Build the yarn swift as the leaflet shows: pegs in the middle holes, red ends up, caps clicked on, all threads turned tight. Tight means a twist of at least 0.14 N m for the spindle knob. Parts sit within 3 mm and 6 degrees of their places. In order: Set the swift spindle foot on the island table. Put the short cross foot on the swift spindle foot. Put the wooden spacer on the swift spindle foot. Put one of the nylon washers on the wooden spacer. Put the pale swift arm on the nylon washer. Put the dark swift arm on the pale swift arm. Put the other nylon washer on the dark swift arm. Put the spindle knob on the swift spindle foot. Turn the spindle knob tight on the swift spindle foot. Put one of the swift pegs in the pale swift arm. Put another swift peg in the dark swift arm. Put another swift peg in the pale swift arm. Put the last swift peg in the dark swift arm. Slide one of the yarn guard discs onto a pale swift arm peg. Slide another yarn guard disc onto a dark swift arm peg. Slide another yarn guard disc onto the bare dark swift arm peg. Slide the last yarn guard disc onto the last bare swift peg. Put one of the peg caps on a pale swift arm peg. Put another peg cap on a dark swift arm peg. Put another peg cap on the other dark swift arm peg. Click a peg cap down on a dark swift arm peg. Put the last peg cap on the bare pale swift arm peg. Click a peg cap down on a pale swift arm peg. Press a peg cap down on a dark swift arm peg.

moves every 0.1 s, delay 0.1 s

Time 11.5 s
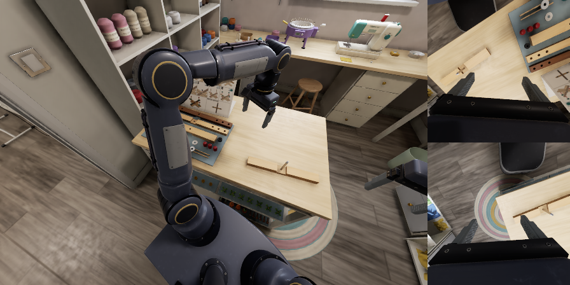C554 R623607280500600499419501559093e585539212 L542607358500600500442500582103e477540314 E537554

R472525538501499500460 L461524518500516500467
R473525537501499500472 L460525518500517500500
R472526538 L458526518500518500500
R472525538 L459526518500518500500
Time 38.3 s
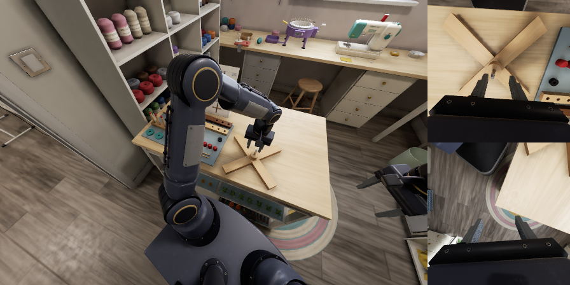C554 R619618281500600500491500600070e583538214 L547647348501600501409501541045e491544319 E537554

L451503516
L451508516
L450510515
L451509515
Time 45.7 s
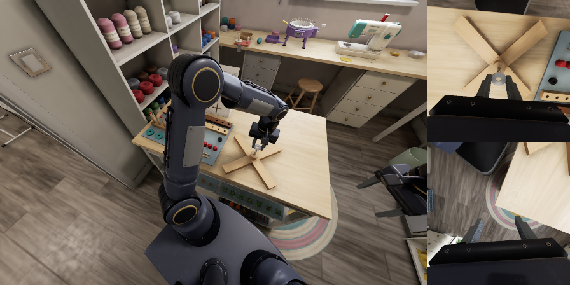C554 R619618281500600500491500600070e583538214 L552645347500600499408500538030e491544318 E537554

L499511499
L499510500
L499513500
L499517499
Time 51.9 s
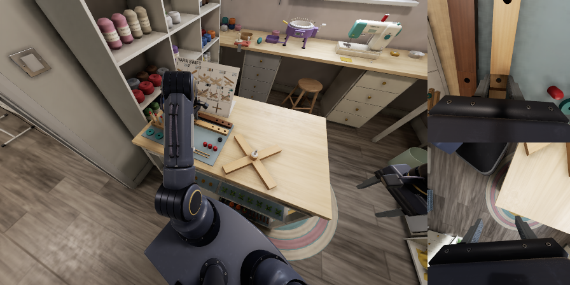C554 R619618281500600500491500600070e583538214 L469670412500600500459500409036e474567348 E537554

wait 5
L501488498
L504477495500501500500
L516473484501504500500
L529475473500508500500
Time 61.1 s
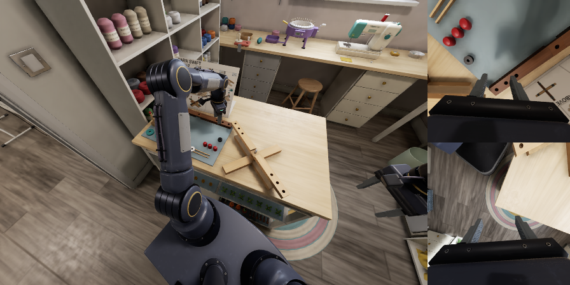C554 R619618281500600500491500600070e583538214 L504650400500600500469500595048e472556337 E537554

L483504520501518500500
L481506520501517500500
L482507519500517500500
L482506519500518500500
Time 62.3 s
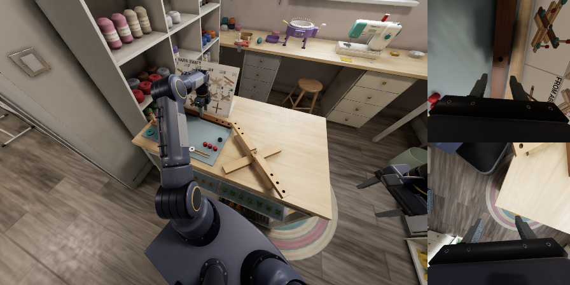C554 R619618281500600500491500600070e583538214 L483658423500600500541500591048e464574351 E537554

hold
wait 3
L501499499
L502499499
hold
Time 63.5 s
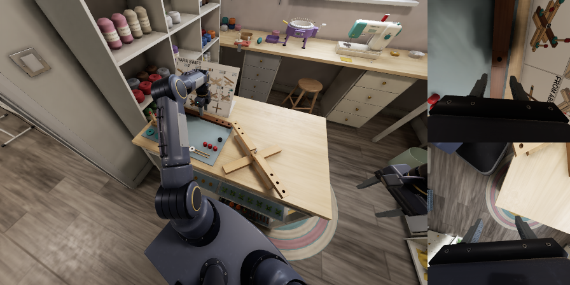C554 R619618281500600500491500600070e583538214 L483660423500600500541500591048e464574351 E537554

L500516499
L500513499
L500510499500500500460
L500506499500500500460
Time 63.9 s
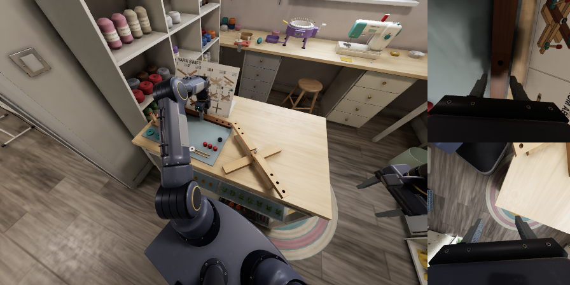C554 R619618281500600500491500600070e583538214 L483667423500600500542500591048e464577353 E537554

L500503499500500500460
hold
L499499499500500500462
hold
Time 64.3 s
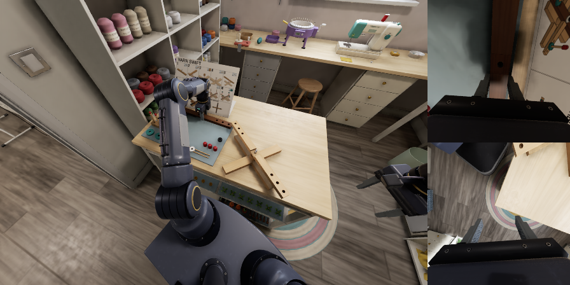C554 R619618281500600500491500600070e583538214 L483669423500600500542500591036e465578354 E537554

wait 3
L500499499
hold
hold
L500486499
L500472499
L500458499
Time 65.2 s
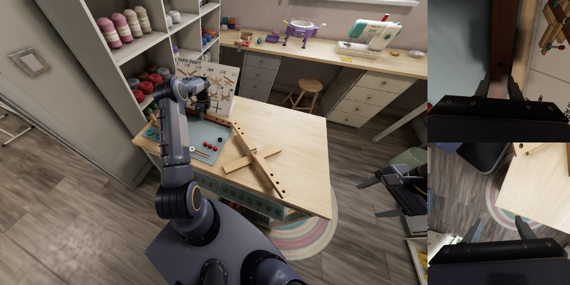C554 R619618281500600500491500600070e583538214 L483666422500600499542501591036e464577353 E537554

L502453497500499500500
L512457489501496500500
L523466478501492500500
L531477470500490500500
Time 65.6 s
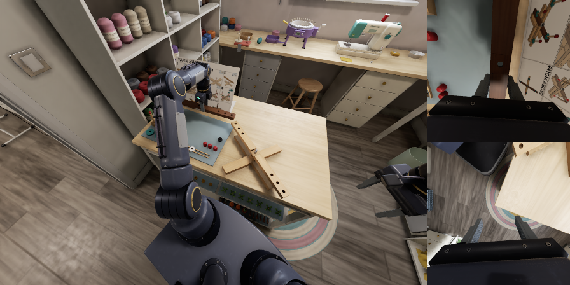C554 R619618281500600500491500600070e583538214 L487648419500600500538499592036e465569348 E537554

L535484466499489500500
L536489466499489500500
L538492465500488500500
L537494465500488500500e508487487
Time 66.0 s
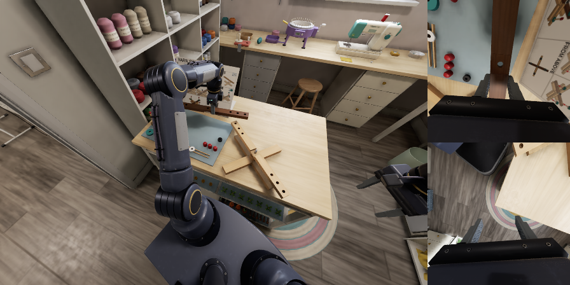C554 R619618281500600500491500600070e583538214 L502642406500600500521500598036e468559340 E537554

L536496465500488500500
L537497464500487500500
L539497464500487500500
L537497465500488500500
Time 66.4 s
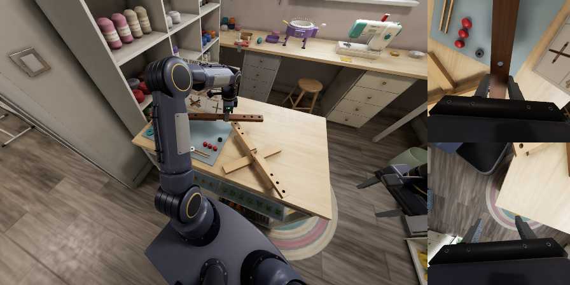C554 R619618281500600500491500600070e583538214 L519641391500600500501500600036e473553334 E537554

L538497463500488500500
L537498464500488500500
L537499465499488500500
L536502466499488500500
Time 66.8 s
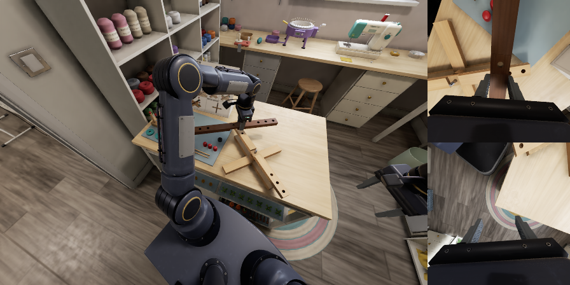C554 R619618281500600500491500600070e583538214 L536640376500600501482499598036e480550330 E537554

L536506466500488500500
L533507468500489500500
L527506473500491500500
L520504480500493500500
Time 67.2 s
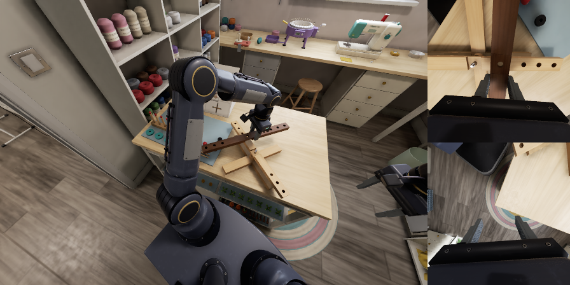C554 R619618281500600500491500600070e583538214 L551643362500600500465500594036e489549328 E537554

L514502486500495500500
L507501493
hold
hold
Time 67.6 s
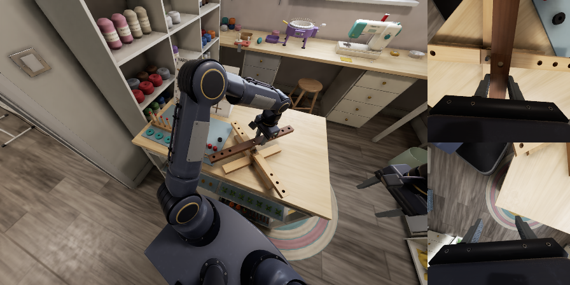C554 R619618281500600500491500600070e583538214 L557644357500600500459500591036e494550327 E537554

hold
L499498499
hold
L498499499
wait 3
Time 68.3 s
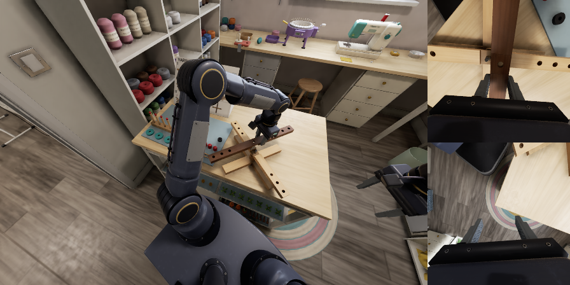C554 R619618281500600500491500600070e583538214 L557644357500600500459500591036e494550327 E537554

L503499492
L507501484
L508503483
L506504487
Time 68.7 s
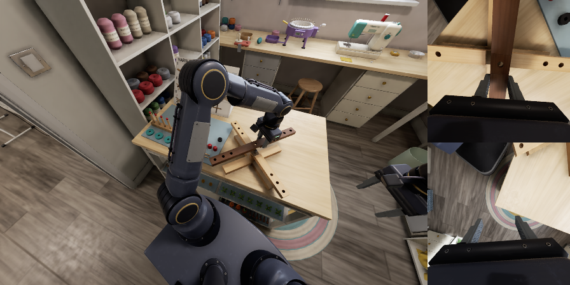C554 R619618281500600500491500600070e583538214 L558645354500600500459500591036e495549326 E537554

L503506492
L501508496
L499509499
L499508500
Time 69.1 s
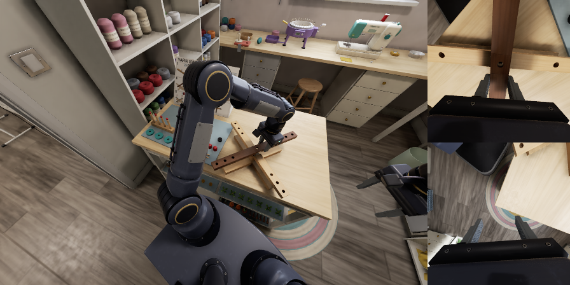C554 R619618281500600500491500600070e583538214 L561649350500600500459500591036e497550325 E537554

L499508500
L499509499
L499509499
L499508499
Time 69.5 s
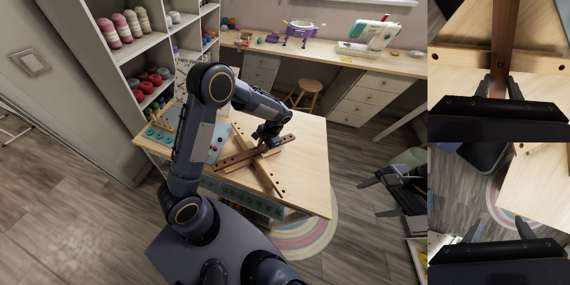C554 R619618281500600500491500600070e583538214 L560653350500600500459500591036e498551327 E537554

L499508499
L499507500
L499505500
hold
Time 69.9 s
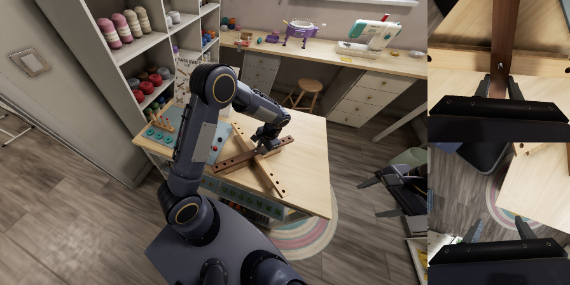C554 R619618281500600500491500600070e583538214 L560656350500600500459500591036e500553328 E537554

hold
L499499499500500500512
hold
hold
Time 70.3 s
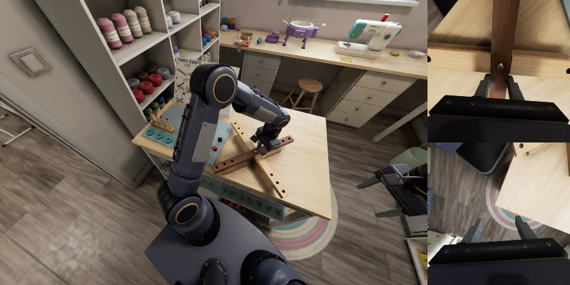C554 R619618281500600500491500600070e583538214 L560657350500600500459500591036e500553328 E537554

hold
hold
L499499500
hold
hold
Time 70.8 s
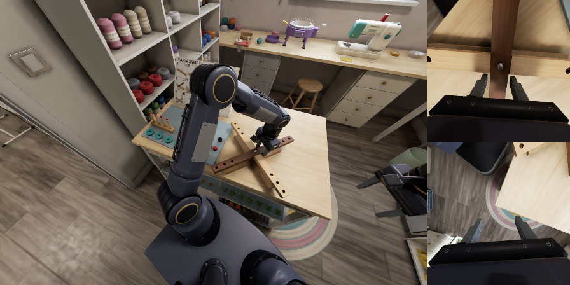C554 R619618281500600500491500600070e583538214 L560657350500600500459500591048e500553328 E537554

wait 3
L499500500
hold
hold
L499498500
L499487499
L496475500500501500496
L481472501
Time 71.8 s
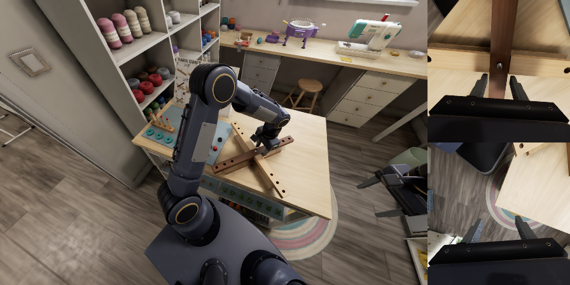C554 R619618281500600500491500600070e583538214 L560655350500600500459500591048e499552327 E537554

L464477503
L453488505
L448499506500501500500
L446505506
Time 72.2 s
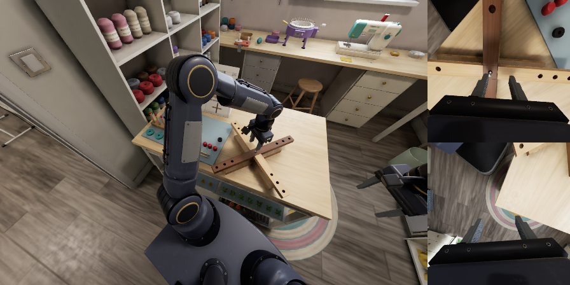C554 R619618281500600500491500600070e583538214 L547646352500600500460500592044e486546323 E537554

L446506505
L447506505
L448506505500501500500
L448506506
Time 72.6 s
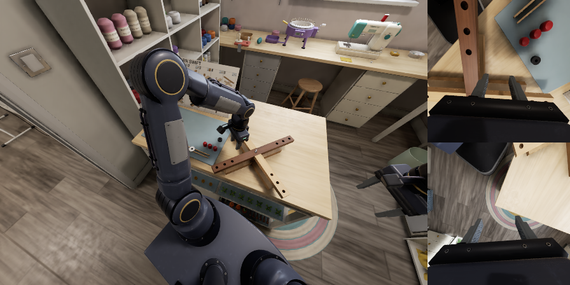C554 R619618281500600500491500600070e583538214 L524648354501600500461500592044e472543319 E537554

L449506506500501501500
L448507505
L447508505500501500500
L448510505
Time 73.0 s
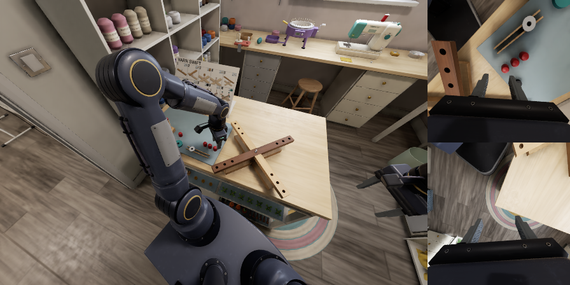C554 R619618281500600500491500600070e583538214 L501652357500600500462500593044e462541313 E537554

L450513505
L455514504500501501500
L461513504
L471510503
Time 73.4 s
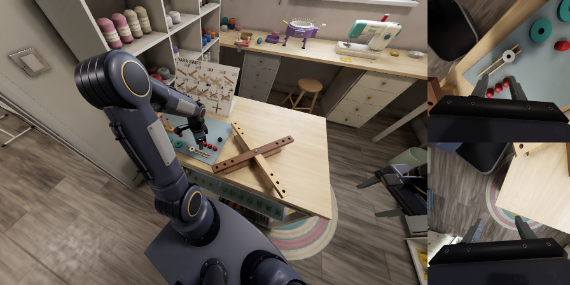C554 R619618281500600500491500600070e583538214 L480657359501600500464500593044e457541310 E537554

L481506502
L490503500
L497500499
hold
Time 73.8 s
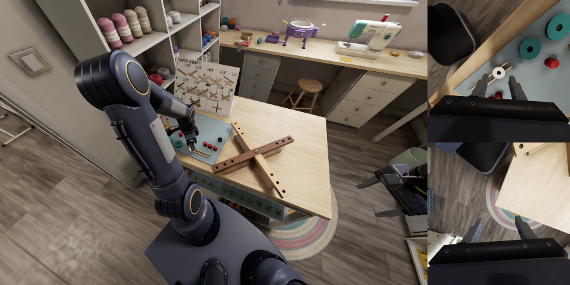C554 R619618281500600500491500600070e583538214 L471661360500600500464500593044e456542311 E537554

hold
hold
hold
L500508500
L500516500
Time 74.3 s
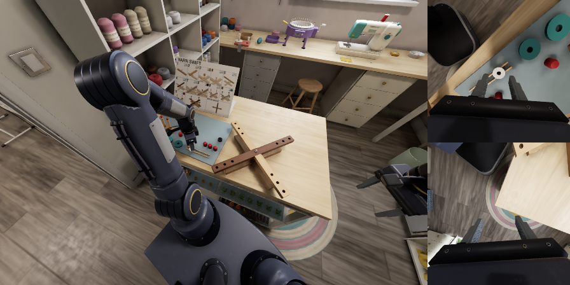C554 R619618281500600500491500600070e583538215 L471661360500600500464500593044e456542311 E537554

L500518500
L499514499
L499508498
hold
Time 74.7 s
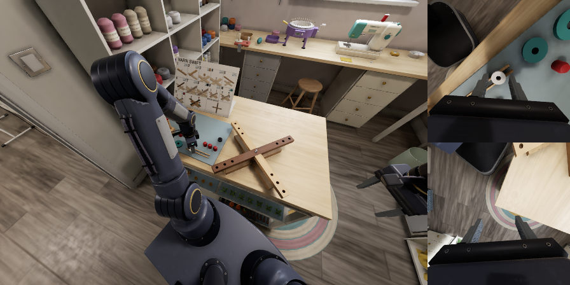C554 R619618281500600500491500600070e583538214 L471668360500600500464500593044e457544318 E537554

hold
L500499499500500500460
L500499500500500500460
L500499500500500500460
hold
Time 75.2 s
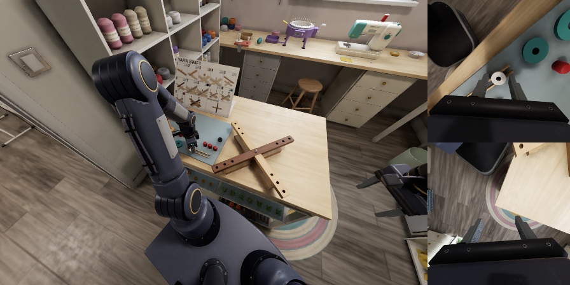C554 R619618281500600500491500600070e583538214 L471668360500600500464500593036e458544318 E537554

L500500499500500500468
hold
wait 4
L502487498
L507474497
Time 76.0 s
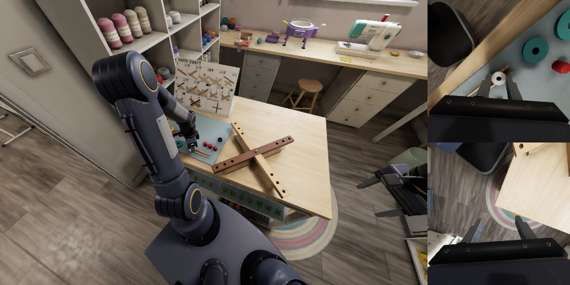C554 R619618281500600500491500600070e583538214 L471668360500600500464500593031e458544318 E537554

L523469495
L539472493
L547474492
L549475491
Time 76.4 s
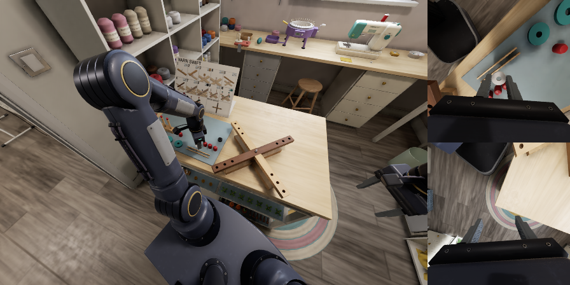C554 R619618281500600500491500600070e583538215 L483655358500600500464500593031e457541310 E537554

L550478490
L550482490
L551484491
L552484490
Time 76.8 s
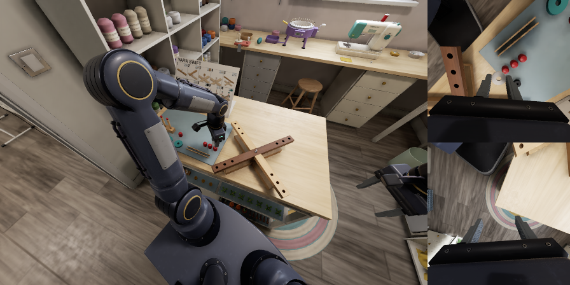C554 R619618281500600500491500600070e583538215 L505646354499600500464500593031e460540310 E537554

L552483490
L552484490
L553487490
L551490491
